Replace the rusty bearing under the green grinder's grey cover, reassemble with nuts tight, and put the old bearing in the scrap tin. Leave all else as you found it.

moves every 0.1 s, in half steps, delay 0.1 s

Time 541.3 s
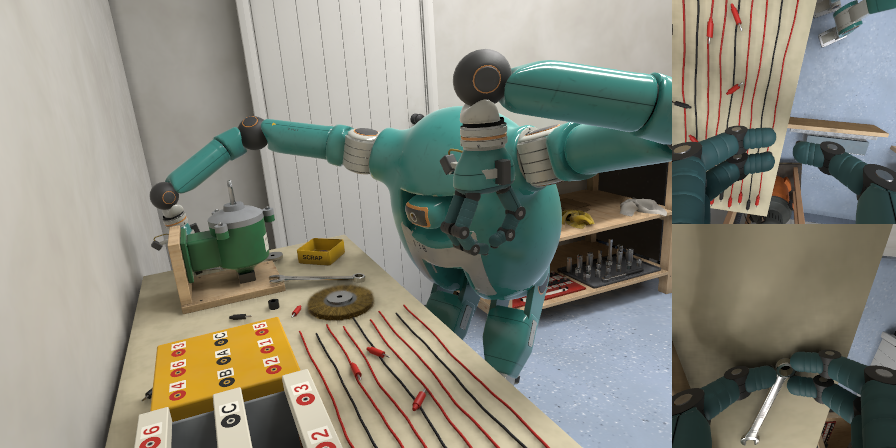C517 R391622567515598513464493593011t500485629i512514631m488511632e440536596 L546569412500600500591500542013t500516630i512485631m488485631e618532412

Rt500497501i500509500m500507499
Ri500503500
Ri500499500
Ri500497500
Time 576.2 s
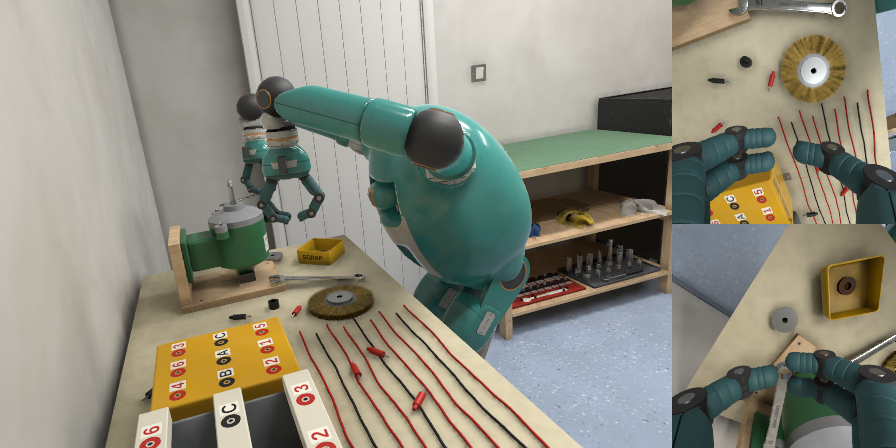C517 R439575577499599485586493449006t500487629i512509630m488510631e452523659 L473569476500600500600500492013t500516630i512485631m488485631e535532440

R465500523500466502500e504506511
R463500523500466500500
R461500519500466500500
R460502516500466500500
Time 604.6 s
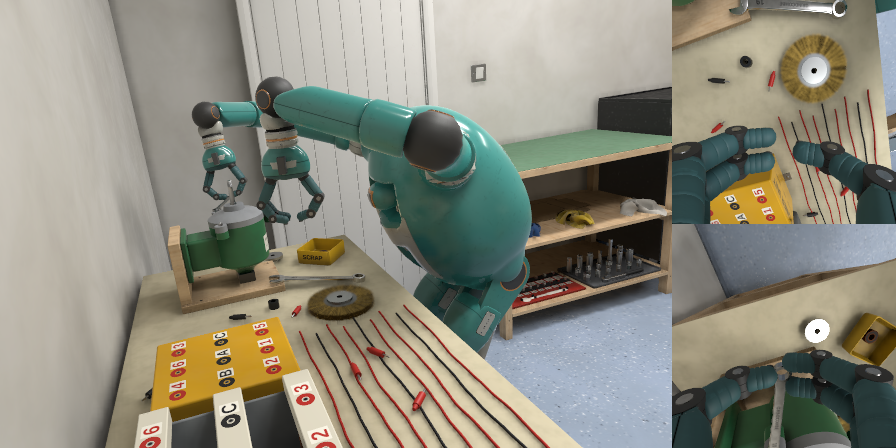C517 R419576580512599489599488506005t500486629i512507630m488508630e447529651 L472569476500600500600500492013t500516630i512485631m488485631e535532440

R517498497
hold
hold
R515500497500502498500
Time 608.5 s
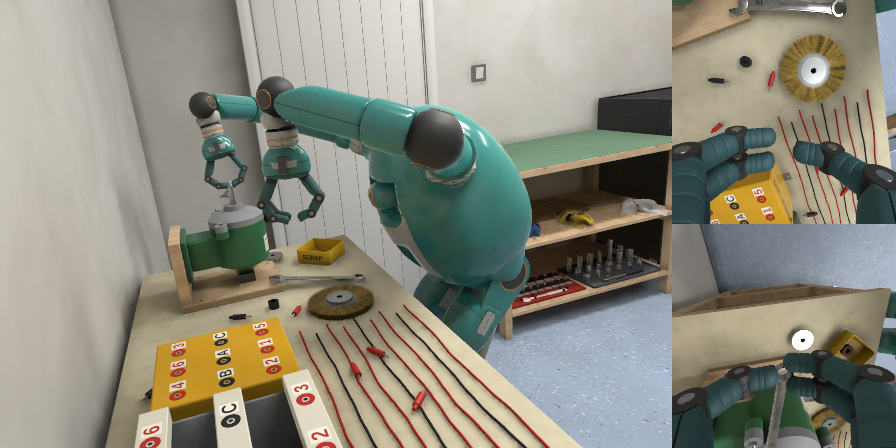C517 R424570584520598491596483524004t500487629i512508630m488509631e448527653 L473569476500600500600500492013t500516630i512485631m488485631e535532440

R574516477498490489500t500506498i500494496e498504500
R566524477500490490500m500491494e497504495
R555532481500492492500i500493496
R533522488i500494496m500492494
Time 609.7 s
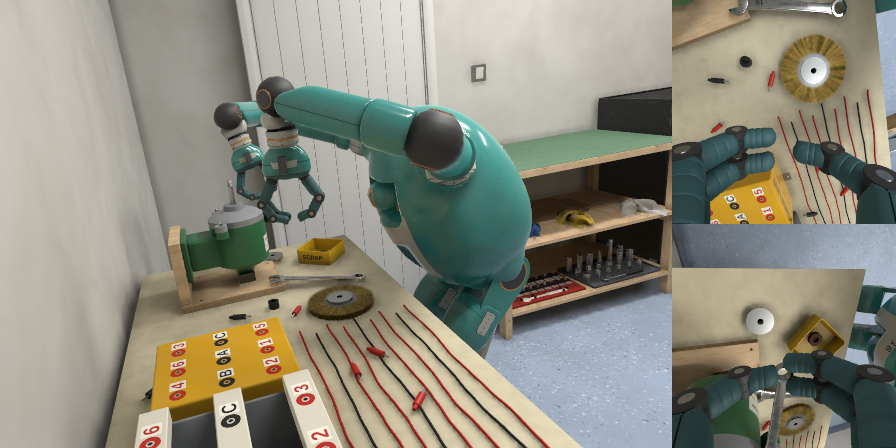C517 R444577574527596493593477530004t500487629i512508630m488509631e447528650 L473569476500600500600500492013t500516630i512485631m488485631e535532440

R509498475m500491494
R507500475t500506498m500490493
R508500473t500509495i500493496m500492495
R507498475
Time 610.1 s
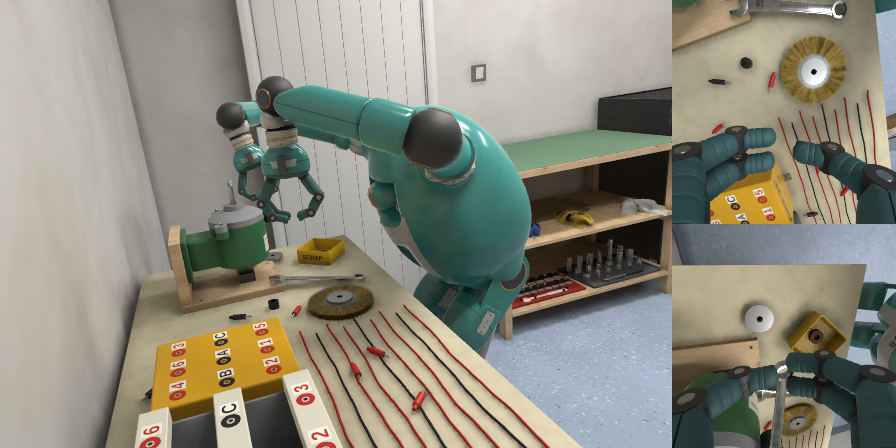C517 R445577573526596492593477529005t500487629i512510630m488509631e446529649 L472569477500600500600500492013t500516630i512485631m488485631e535532441

hold
hold
hold
R500496488
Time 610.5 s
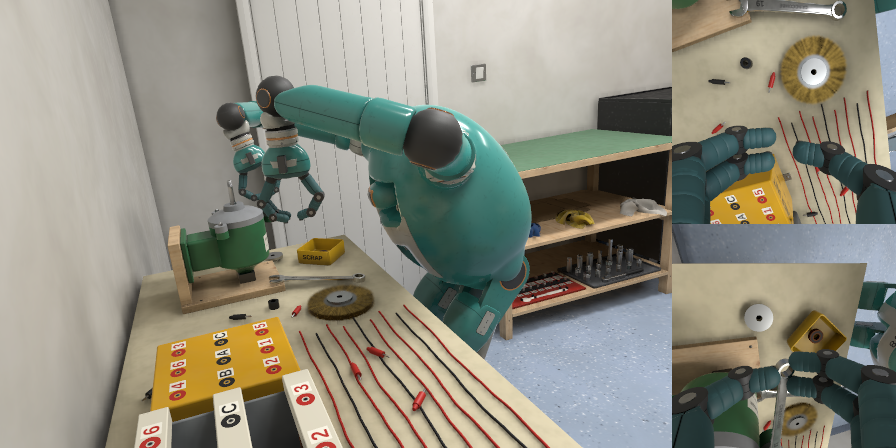C517 R445577573526596492593477529005t500488628i512512631m488509631e446529649 L472569477500600500600500492013t500516630i512485631m488485631e535532441

R496496499
R493496513
R491498525e508496520
R492500519t500505498i500493497m500494496e507494516
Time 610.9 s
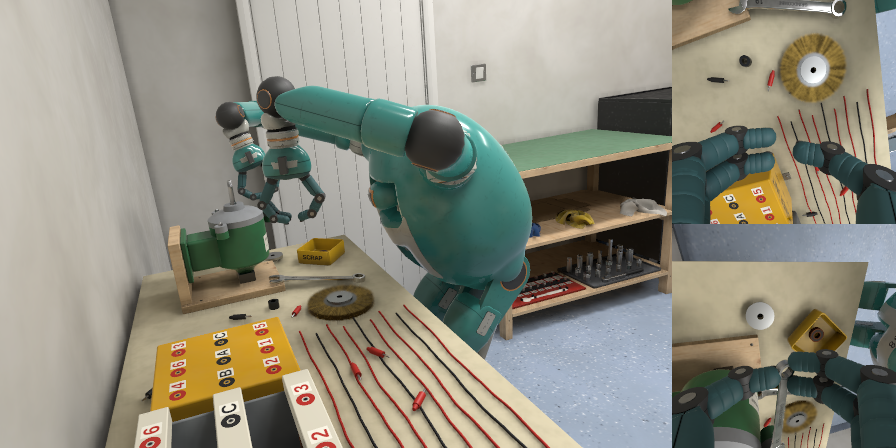C517 R444577573526596491593477529005t500489628i512511631m488510632e447529650 L473569475500600500600500492013t500516630i512485631m488485631e535532440

R496500507
hold
hold
R493498494493490474500
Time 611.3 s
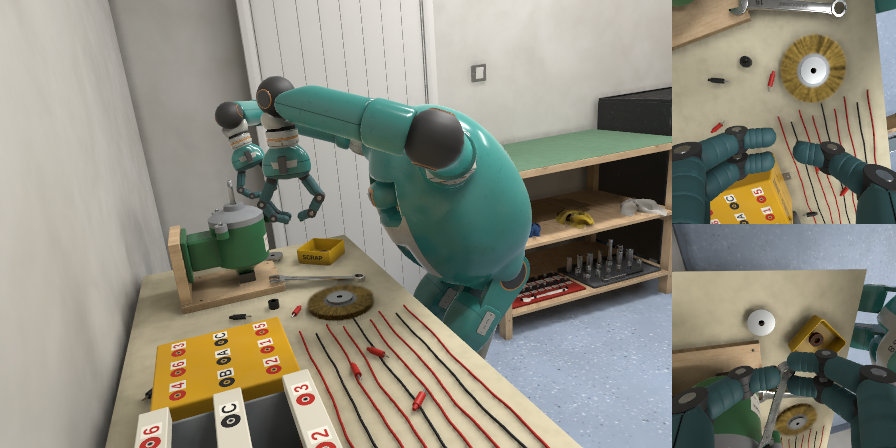C517 R443577576526596491593477529005t500488628i512511631m488510632e448528652 L473569476500600500600500492013t500516630i512485631m488485631e535532440

R488498489486480450500
R491502486489486463500
R501502484497494487500
R509500486
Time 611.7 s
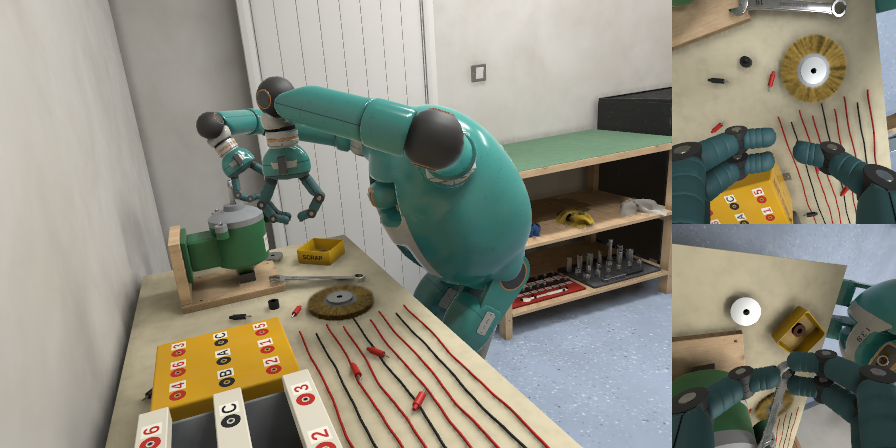C517 R442577574549587489582459540005t500488628i512511631m488510632e444534647 L472569476500600500600500492013t500516630i512485631m488485631e535532440

R509500488
R504502489
R502502490
R503502495
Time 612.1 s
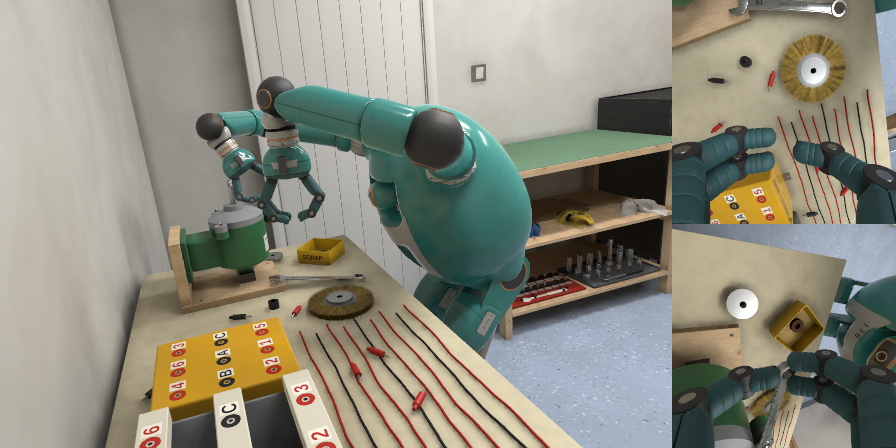C517 R444577571549587489582459540005t500488628i512511631m488510632e444534645 L473569476500600500600500492013t500516630i512485631m488485631e535532440

R502500498
hold
hold
R500502498
R505502495500502500500
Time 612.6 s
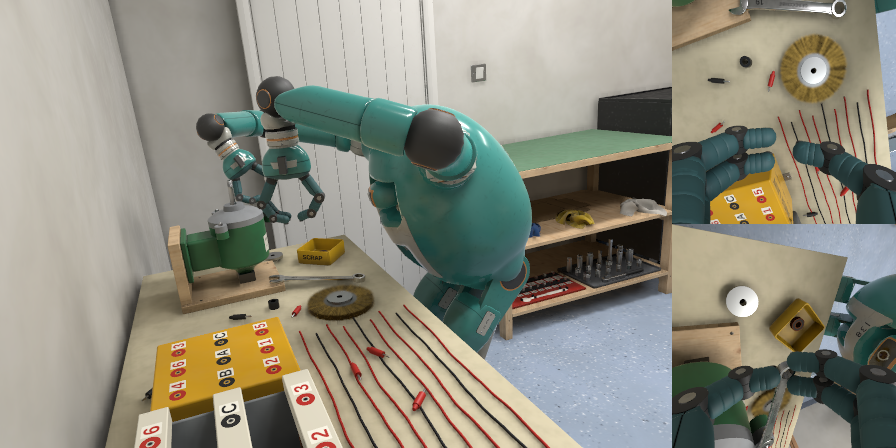C517 R444577570549587489582459540005t500488628i512511631m488510632e444534645 L473569476500600500600500492013t500516630i512485631m488485631e535532440

R517502497500514500500
R528500502500526500500e513486535
R534498505500532500500
R535498501500532500500
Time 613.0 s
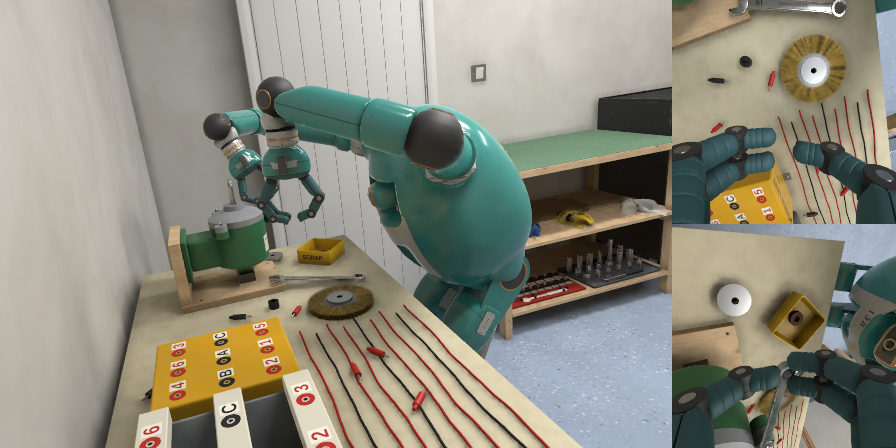C517 R449577570547587482587459526005t500488628i512511631m488510632e446532651 L473569476500600500600500492013t500516630i512485631m488485631e535532440

R535502499500532500500
R533502497498532500500
R534500495498530500500
R534498493500530500500
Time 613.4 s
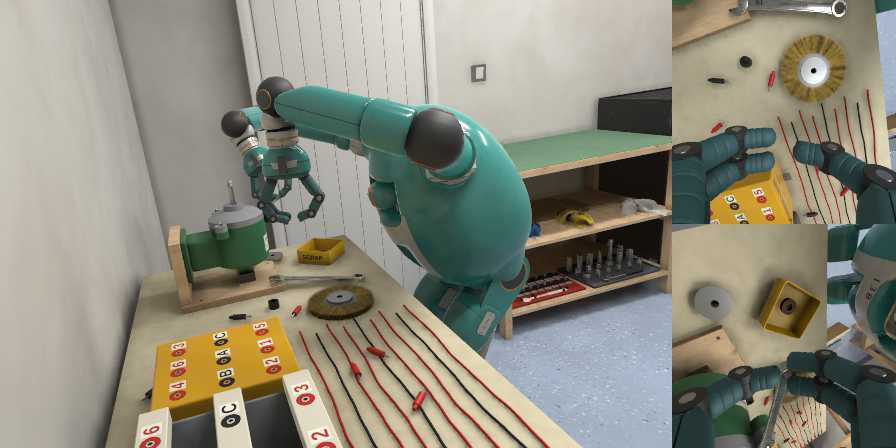C517 R457577569541586471591459505005t500488628i512511631m488510632e449531659 L473569476500600500600500492013t500516630i512485631m488485631e535532440

R535498491500532500500
R531500490500530500500e515484517
R518500493500518498500t500506497m500492495
Ri500495497m500493495
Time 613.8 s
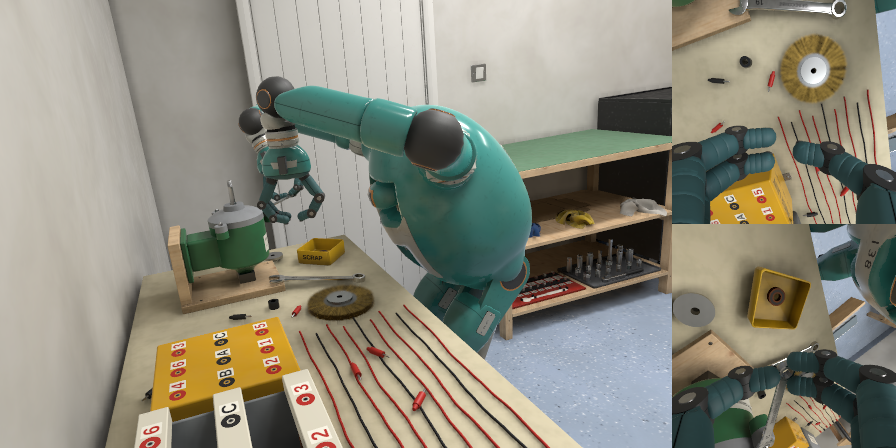C517 R462577567535586464590459487005t500488628i512511631m488510632e452529662 L473569476500600500600500492013t500516630i512485631m488485631e535532440

hold
R500500500
R502500498500502500500
R516500493500514502500
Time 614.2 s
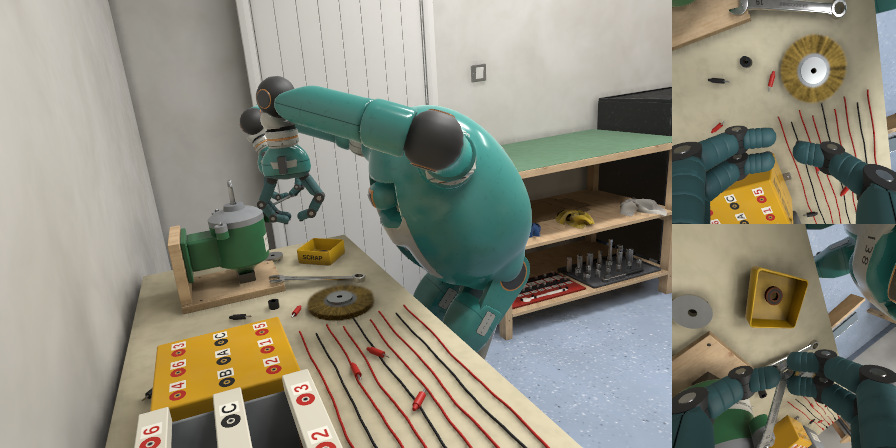C517 R463577567535586463590458486005t500488628i512511631m488510632e452529662 L473569476500600500600500492013t500516630i512485631m488485631e535532440

R527500487500526502500
R532500484500532500500
R530500482500532500500
R529500479500532500500
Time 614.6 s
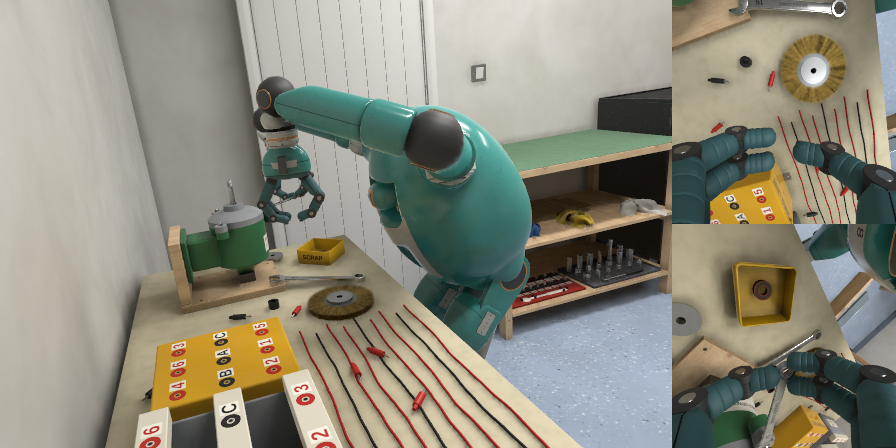C517 R469577564525586456585458467005t500488628i512511631m488510632e453526664 L473569476500600500600500492013t500516630i512485631m488485631e535532440

R530498475500534500500i500495498
R528498475500534500500e502472480
R526500473500532500500e500470471
R525500470500532500500t500507496e498470463
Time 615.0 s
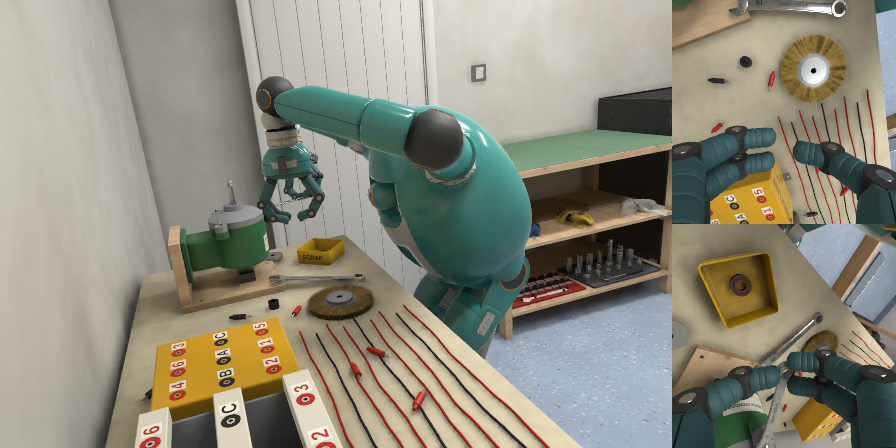C517 R473577559515586452575458449005t500488628i512510631m488510632e454522661 L473569476500600500600500492013t500516630i512485631m488485631e535532440

R521500470500534500500i500494497m500492494e498468461
R519500469500534500500t500508495i500493497m500491494
R517500467500534500500
R515500466502534500500
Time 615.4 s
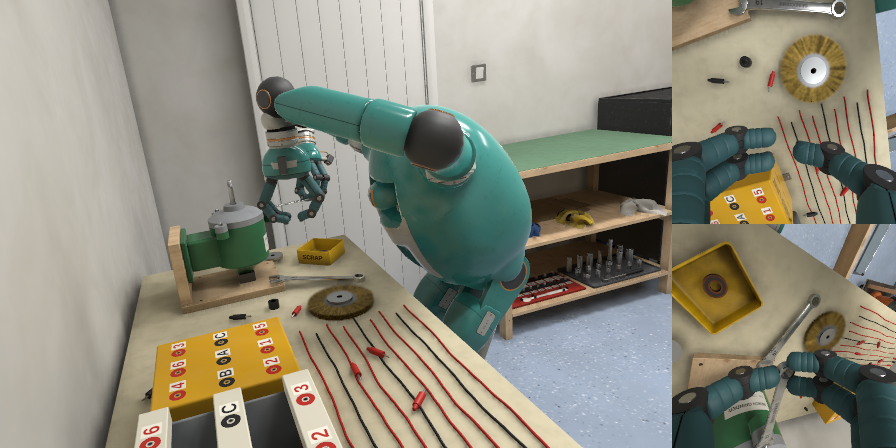C517 R478577552503586449561458432005t500488628i512510631m488509632e453516653 L473569476500600500600500492013t500516630i512485631m488485631e535532440

R513500468500530500500
R506500479500520500500
R502500490
hold
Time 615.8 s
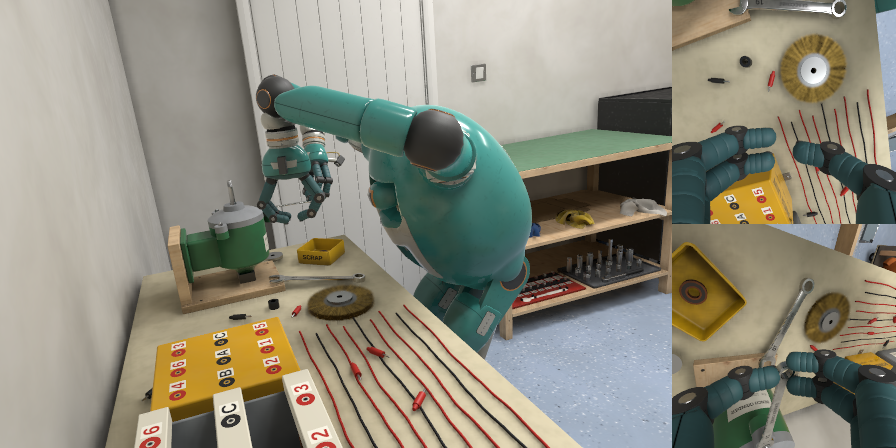C517 R480577547494586450547458422005t500488628i512510631m488509631e453510642 L473569476500600500600500492013t500516630i512485631m488485631e535532440

hold
R504500482500514500500
R507500467500530500500
R507500458500538500500e512466423
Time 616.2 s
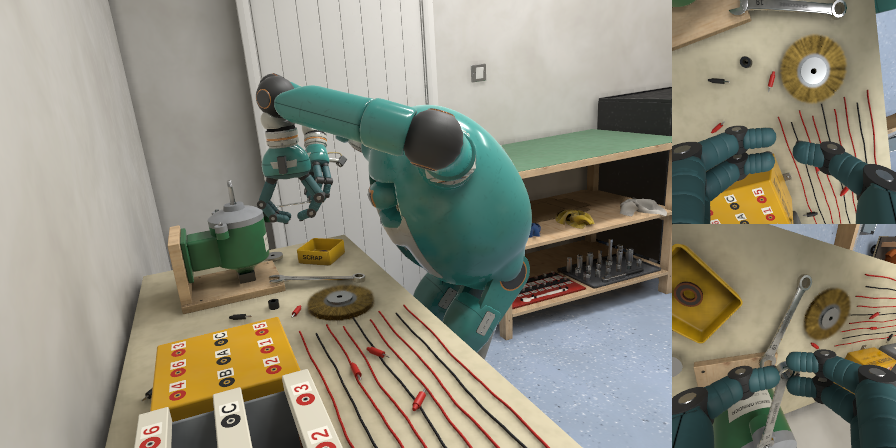C517 R480577544488586451539458418005t500488628i512510631m488509631e453508636 L473569476500600500600500492013t500516630i512485631m488485631e535532440

R503500456500538500500e516466422
R501498455500538500500
R497500456502538500500
R493500456502538500500e511496427
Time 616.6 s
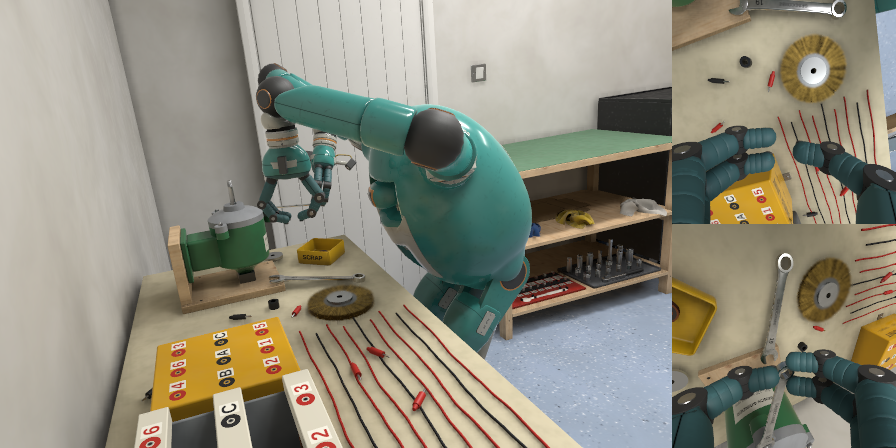C517 R481577537477586455517458411005t500488628i512510631m488509631e456503624 L473569476500600500600500492013t500516630i512485631m488485631e535532440

R491500455500538500500e506510430
R487500456500538500500e510508433
R486498458500536502500
R489498473500522502500
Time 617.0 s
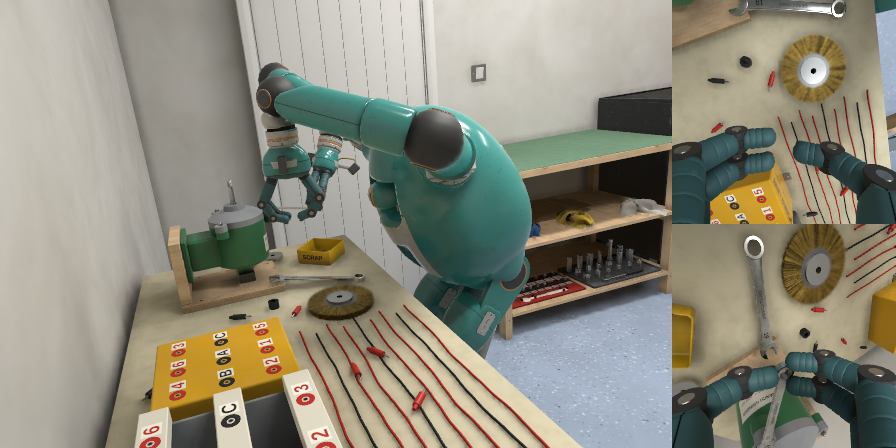C517 R479577528466587464492459409004t500488628i512509631m488509631e459503609 L473569476500600500600500492013t500516630i512485631m488485631e535532440

R492500488500508500500
hold
Rt500509495i500496498
R495500493500502500500
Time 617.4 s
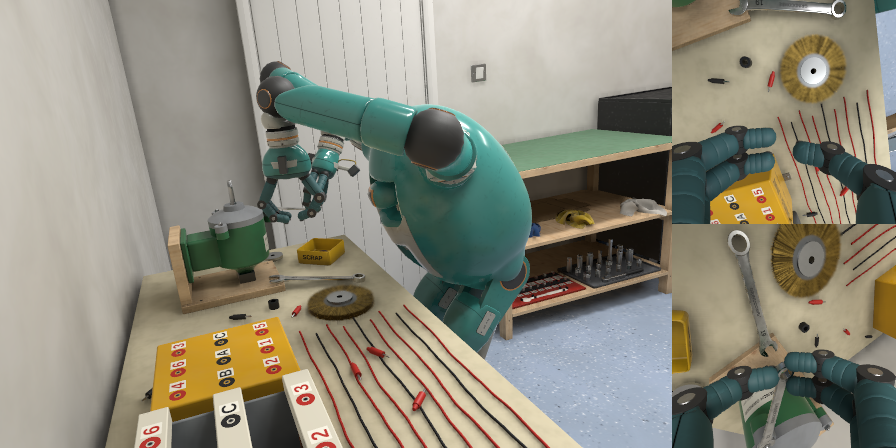C517 R478577527463586466486458410004t500488628i512509631m488509631e460502604 L473569476500600500600500492013t500516630i512485631m488485631e535532440

R490500481500514500500
R482498468500526500500
R477500463500532500500
R476500466500532500500e511514457
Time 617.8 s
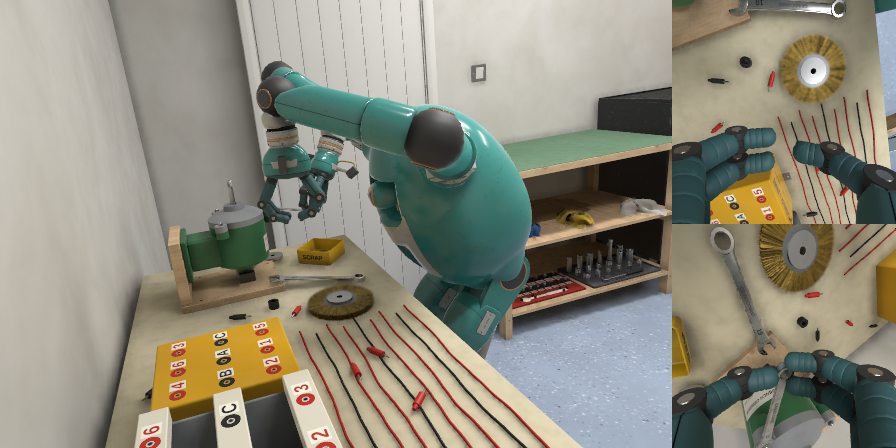C517 R476577522458586472472458413004t500488628i512509631m488509631e463502598 L473569476500600500600500492013t500516630i512485631m488485631e535532440

R484500478500522500500e504514472
hold
hold
hold
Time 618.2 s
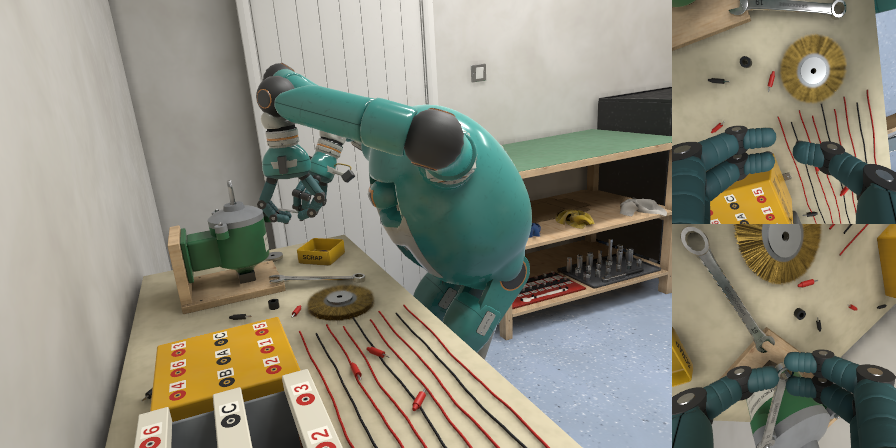C517 R474577520456586476464458417004t500487628i512509631m488509631e463504594 L473569476500600500600500492013t500516630i512485631m488485631e535532440

R488500487500508500500
R482500480500518500500
R476500477502522500500
R478500477502522500500
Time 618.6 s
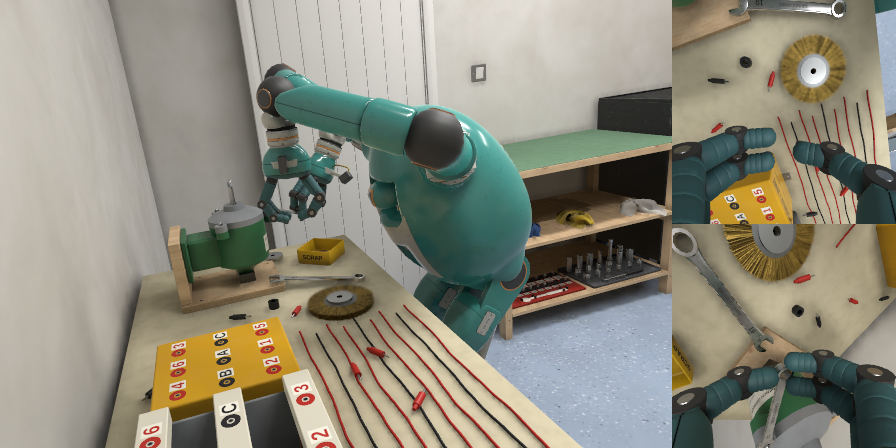C517 R472577517453586481456458420004t500487628i512509631m488509631e465505590 L473569476500600500600500492013t500516630i512485631m488485631e535532440

R485500485500514500500
hold
R493498494
hold
R491498494500502498500
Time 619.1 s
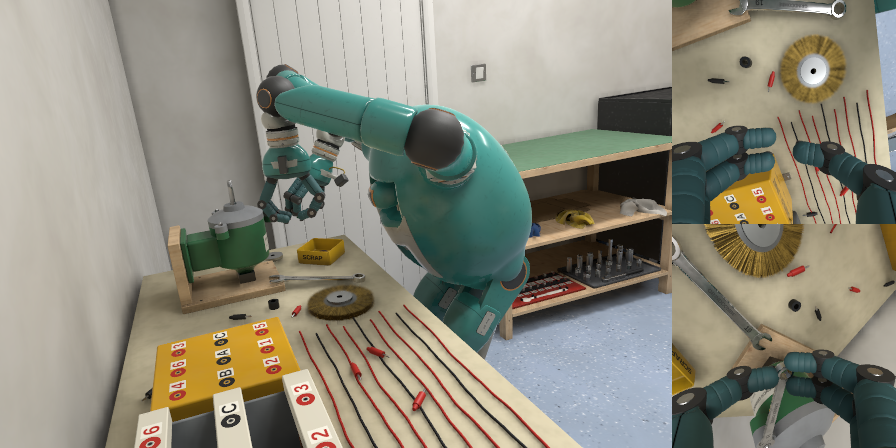C517 R471577516452586483451458423004t500487628i512508631m488509631e466505589 L473569476500600500600500492013t500516630i512485631m488485631e535532440

R488500491500506498500
R486500489500510500500
R488500491
hold
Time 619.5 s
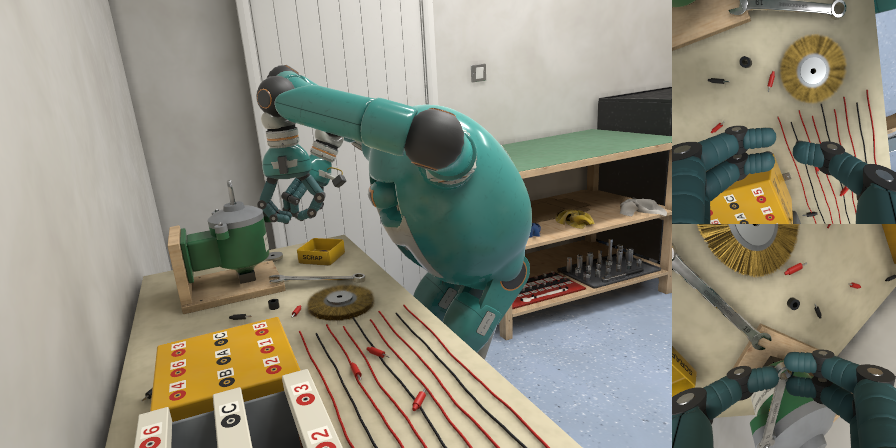C517 R470577515452586485448458426004t500487628i512508631m488509631e466506587 L473569476500600500600500492013t500516630i512485631m488485631e535532440

hold
R488500491500506500500
R484500489500510500500
R486500491500508498500
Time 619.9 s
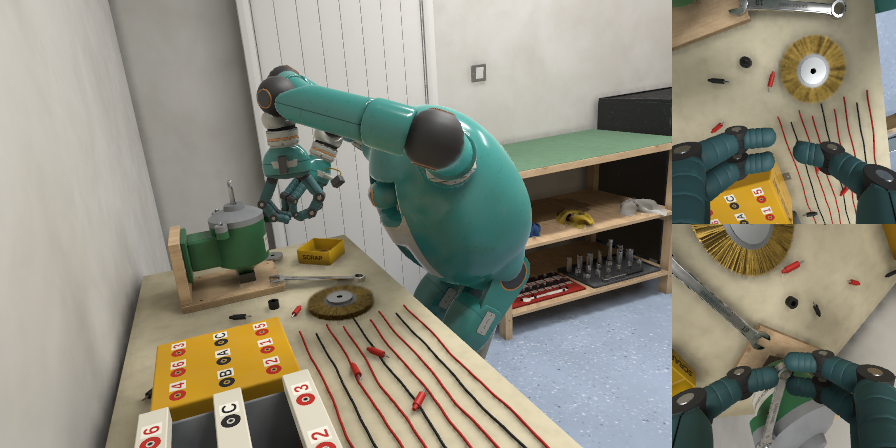C517 R469577515451586486446458427004t500487628i512508631m488509631e467506587 L473569476500600500600500492013t500516630i512485631m488485631e535532440

hold
hold
R488500491502506500500
R484500489502510500500
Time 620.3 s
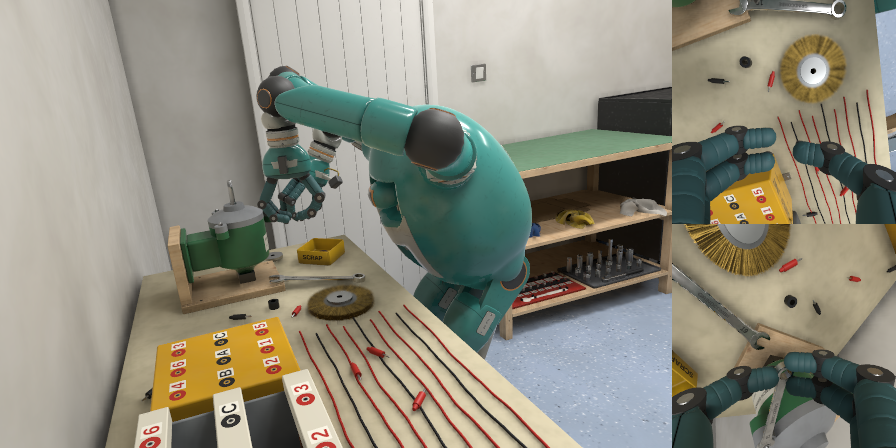C517 R468577514451587488444458428004t500487628i512508631m488509631e467506586 L473569476500600500600500492013t500516630i512485631m488485631e535532440

R486500491500508500500
hold
Rt500510494i500497499m500493495
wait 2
R487500493500506500500
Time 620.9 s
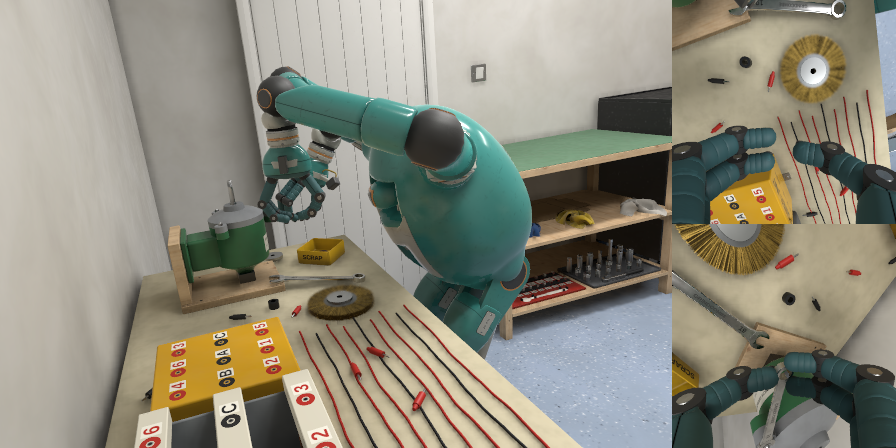C517 R468577514451586490441458431004t500487628i512508631m488508631e468507585 L473569476500600500600500492013t500516630i512485631m488485631e535532440

R484500490500508500500
R486500491500506500500
R489500494
hold
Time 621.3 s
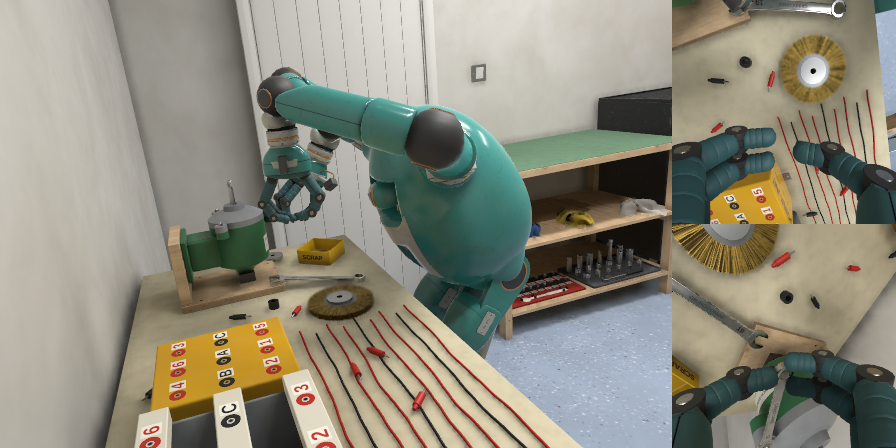C517 R467577513450586492439458433004t500487628i512508631m488508631e468507584 L473569476500600500600500492013t500516630i512485631m488485631e535532440

hold
R498498502500494498500
R505498505502486498500e497490516
R510500510502482500500
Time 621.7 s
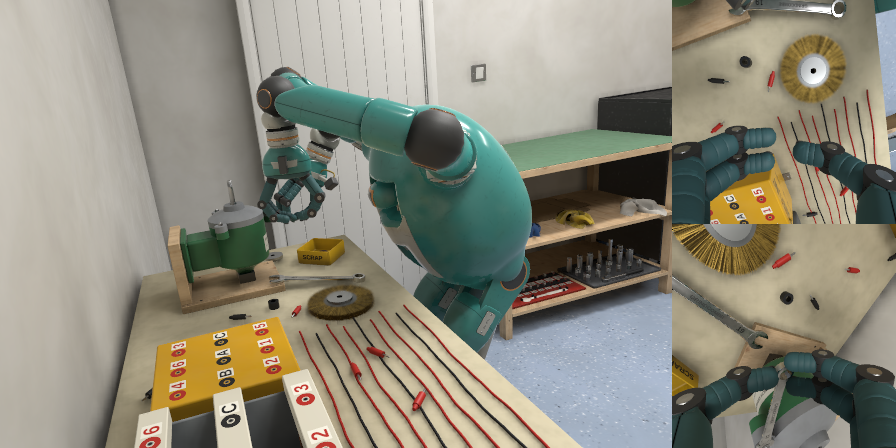C517 R467577513451586489442458430004t500488628i512509631m488509631e468506585 L473569476500600500600500492013t500516630i512485631m488485631e535532440

R512500511500482500500
R509498508500488498500t500508495i500497499m500493496
Rt500506496i500498499m500494496
hold
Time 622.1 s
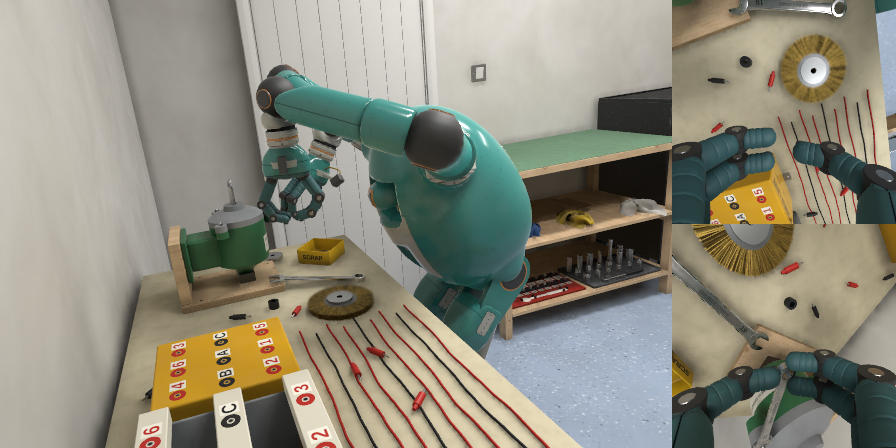C517 R469577515452586485448458425004t500488627i512510632m488510631e466505588 L473569476500600500600500492013t500516630i512485631m488485631e535532440

hold
hold
Re484524497
Re468546495
R500502500e465558493
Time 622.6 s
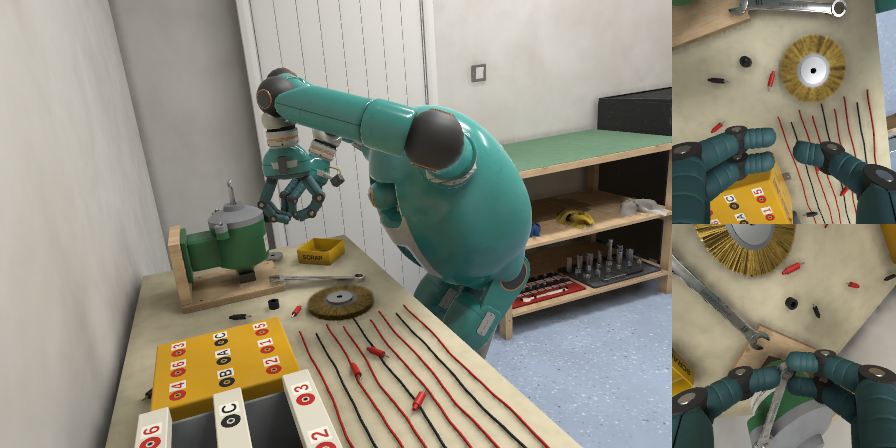C517 R469577515452587485448459425004t500488627i512510632m488510631e465507588 L473569476500600500600500492013t500516630i512485631m488485631e535532440

Re469560492
Re473562490
R502498498e480556490
R503498496
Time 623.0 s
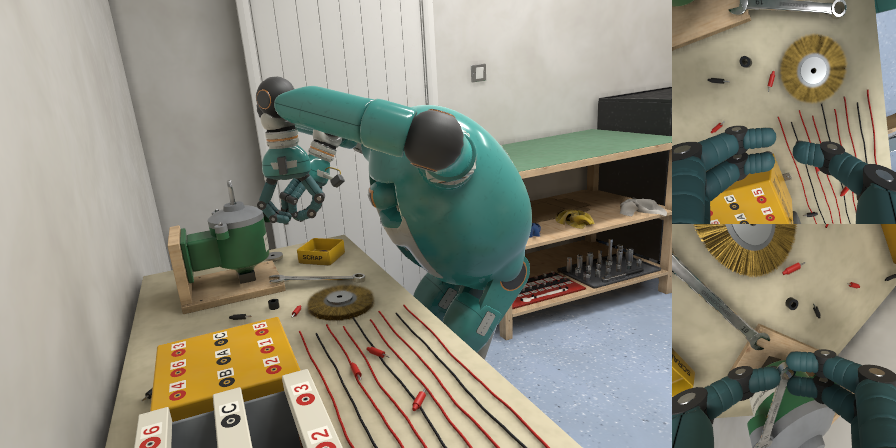C517 R469577515452587485448459425004t500488627i512510632m488510631e458520586 L473569476500600500600500492013t500516630i512485631m488485631e535532440

R505498495i500496498
R507498495t500507496i500495498m500493496
R507498495t500508495i500495497m500492495
R505498495
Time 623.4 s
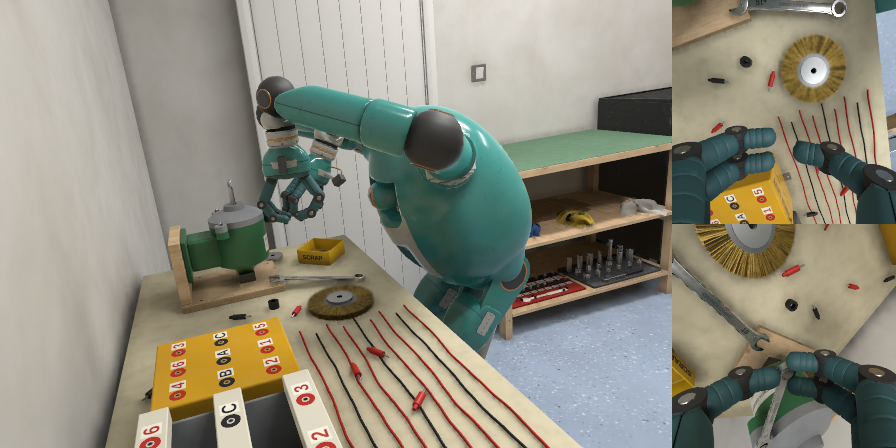C517 R470577514452587485448459425004t500489627i512510631m488510631e457524585 L473569476500600500600500492013t500516630i512485631m488485631e535532440

R507500493
R515500489i500495498
R517498485t500506497i500496499m500493496
R519498486i500497499
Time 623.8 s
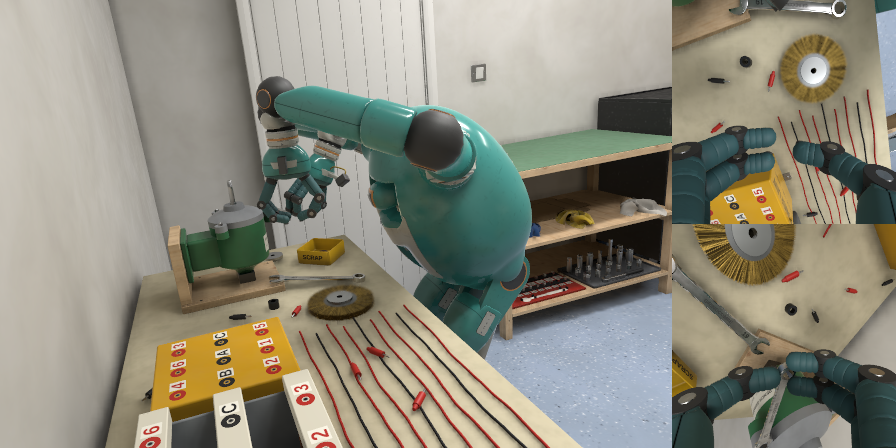C517 R472577512452587485448459425004t500489627i512510631m488510631e458524583 L473569476500600500600500492013t500516630i512485631m488485631e535532440

R520498492500496502500
R518500512497482505500i500496498
R516500530497468505500
R516500540497464504500
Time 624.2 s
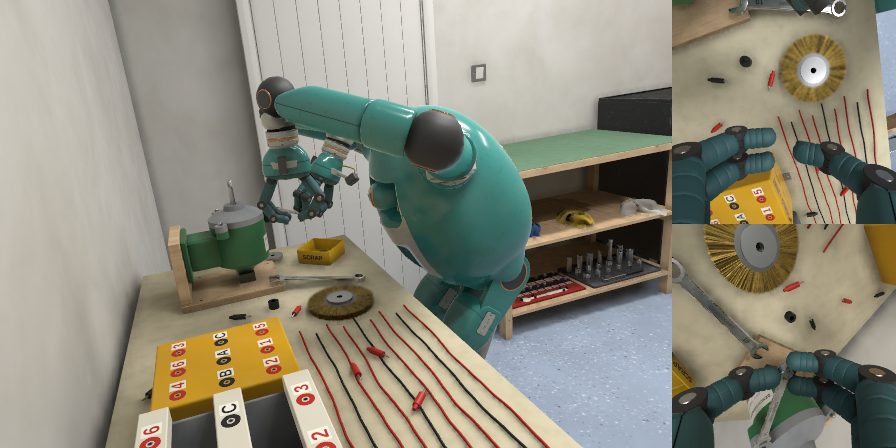C517 R477576514452585478459456420004t500489628i512510632m488510632e458523584 L473569476500600500600500492013t500516630i512485631m488485631e535532440

R520500543500464502500
R522500541500464500500
R522500539500464498500
R518500541502464498500
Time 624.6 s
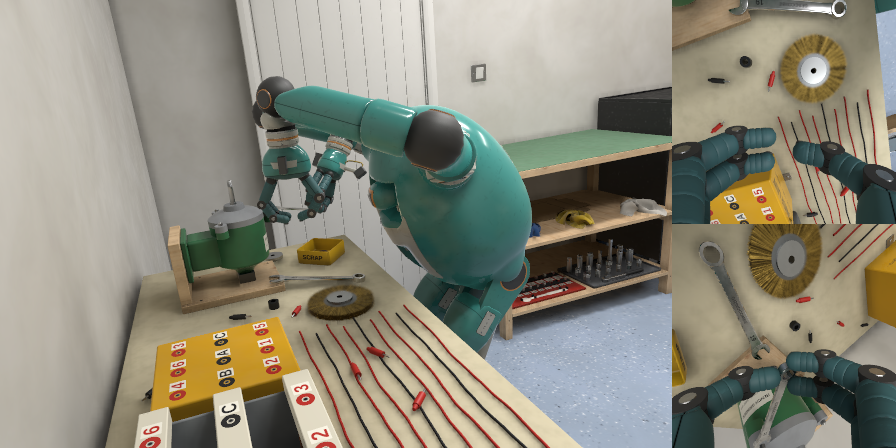C517 R481576521458584466480455413004t500489628i512510631m488510632e453523592 L473569476500600500600500492013t500516630i512485631m488485631e535532440

R516498542502464500500
R513500544500464500500
R511500545500464498500e478508565
R509500545500464498500
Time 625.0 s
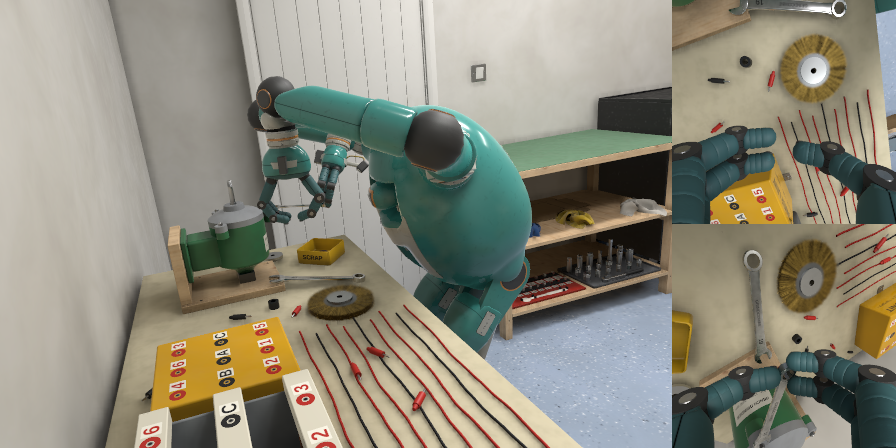C517 R485576532470584455507455411004t500489628i512510631m488510632e447526607 L473569476500600500600500492013t500516630i512485631m488485631e535532440

R507498546500464500500
R504500548500464500500
R505500544500468500500
R503500533502476500500
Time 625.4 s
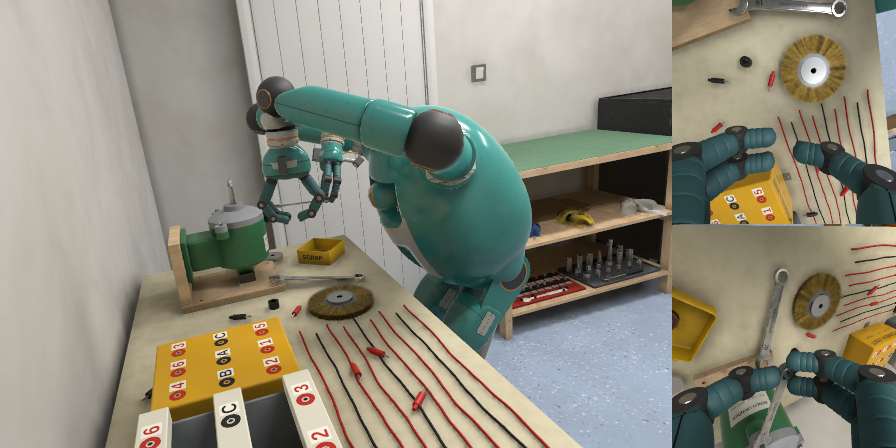C517 R486576541481584449528455415004t500489628i512510631m488510632e444528619 L473569476500600500600500492013t500516630i512485631m488485631e535532440

R501500523502482500500
R507502516502482500500e483572503 Le500498500
R507500518502482500500e474658466
R496498518498490498500e488666459
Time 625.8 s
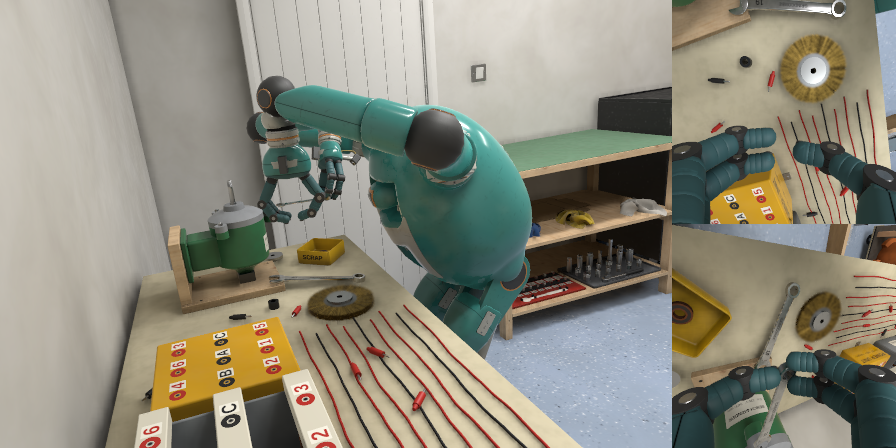C517 R488576546489585448541456420004t500489628i512510631m488510632e441536627 L473569476500600500600500492013t500516630i512485631m488485631e535532440

R492500511498498498500t500507496i500495497m500492495e500588480
Ri500494497m500491494e501522494
R500500500
hold
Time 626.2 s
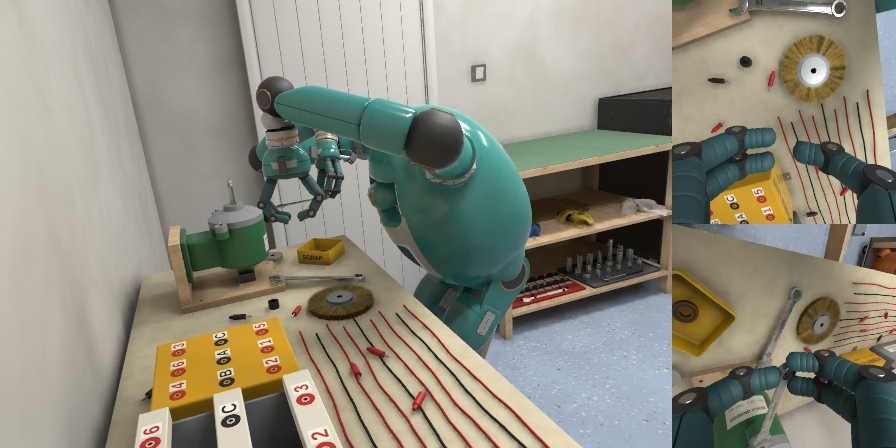C517 R487576548491584447543455422004t500489628i512510631m488510631e440558622 L473569476500600500600500492013t500516630i512485631m488485631e535532440

R496500497
R489500492498502500500
R484502487496504499500
R482504486496504499500
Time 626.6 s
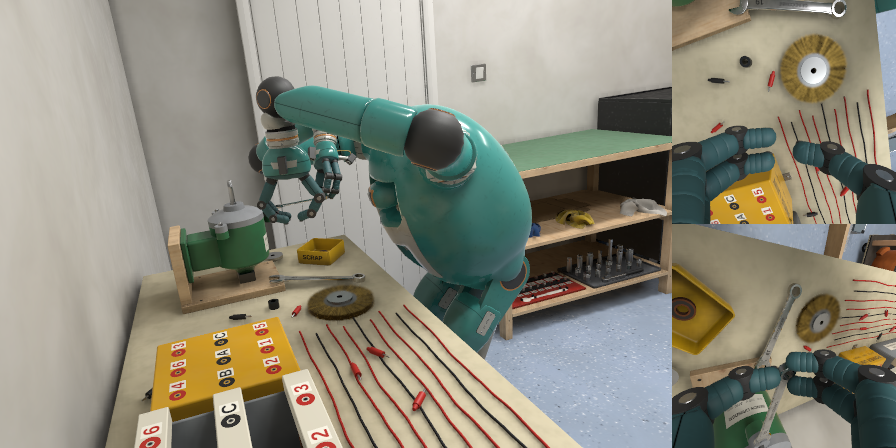C517 R485577546491584446542454421004t500489628i512510631m488510631e440559623 L473569476500600500600500492013t500516630i512485631m488485631e535532440

R484502489496502499500
R483502492
R479502494
R475502493t500507497i500491496
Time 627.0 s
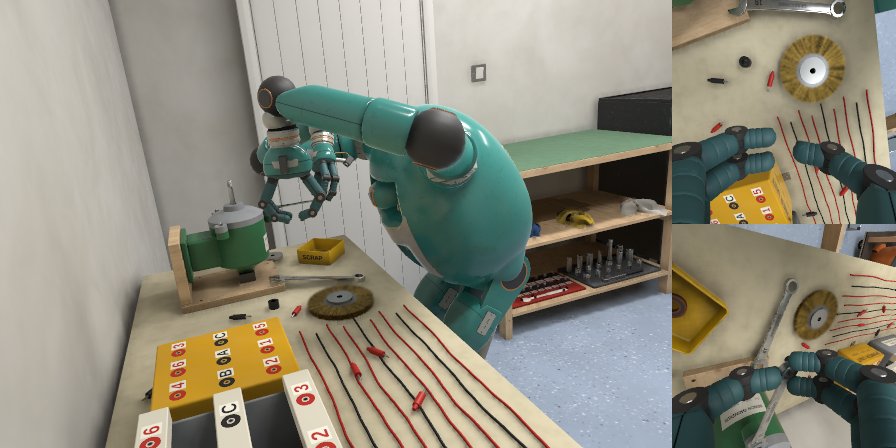C517 R484577545491583445542453422004t500490627i512512632m488509631e440560623 L473569476500600500600500492013t500516630i512485631m488485631e535532440

R475502493
Rt500506498i500488493m500492495
R476500497
hold
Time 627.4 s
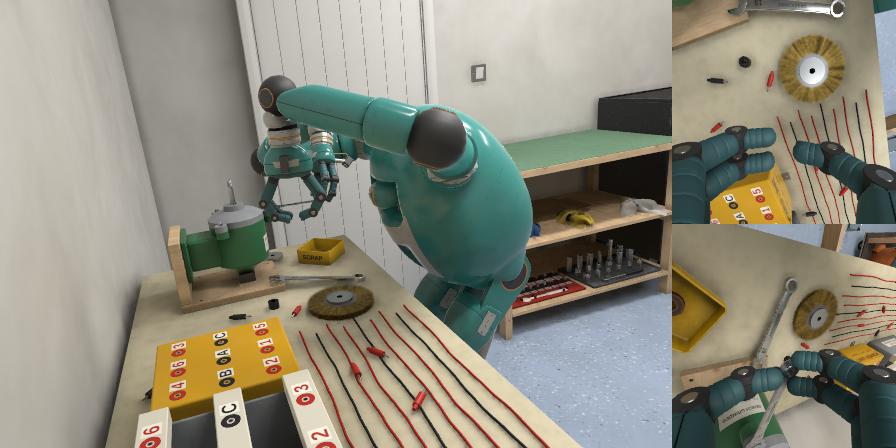C517 R484577544492583445542453423004t500491626i512514633m488510631e440561624 L473568476500600500600500492013t500516630i512485631m488485631e535532440

hold
R487500501
R499498506
R512498509e501504484
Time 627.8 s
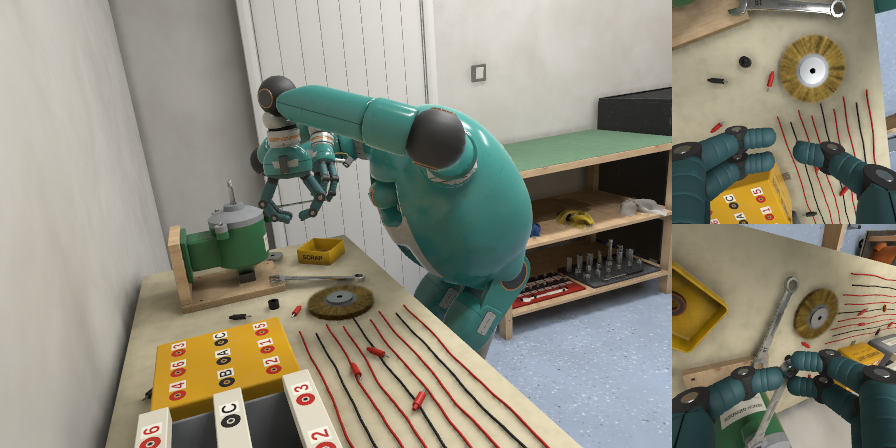C517 R484577545491583445542453422004t500490626i512513632m488510631e440561624 L473569476500600500600500492013t500516630i512485631m488485631e535532440

R521498508e507544455
R517498506t500505498i500491496m500494496e509550457
Rt500504498i500492496e506522481
Ri500492497m500495497
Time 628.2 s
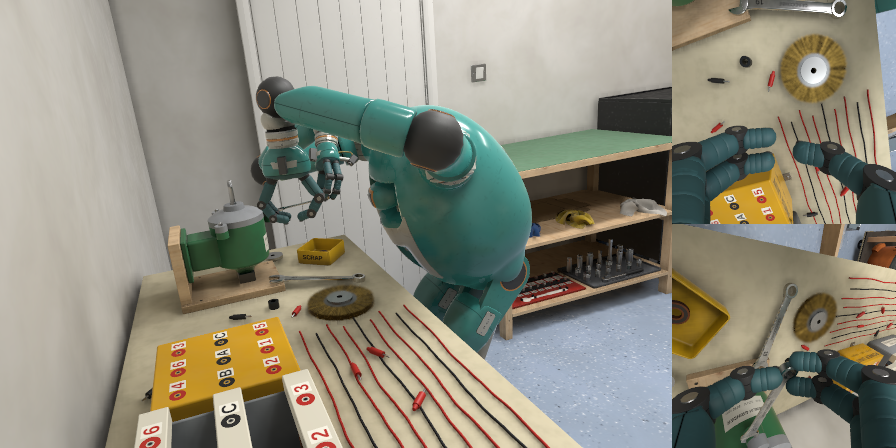C517 R486577546491583445541453422004t500490627i512513632m488509631e441567617 L473569476500600500600500492013t500516630i512485631m488485631e535532440

hold
R502500500
hold
R496500499504498503500e497488504
